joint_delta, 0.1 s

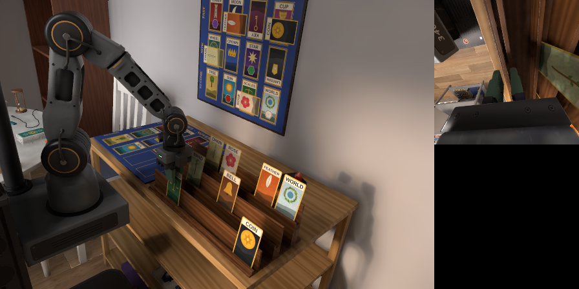R joints 27 2 137 0 41 63, 322 -135 108, 0 0 -100, 100 -1 0, 16. Torso joints 432. Base. Camera -162 -832 635, 62 65 -44, 75 -66 6

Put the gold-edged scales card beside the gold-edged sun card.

R500496502501501499484 B500500500
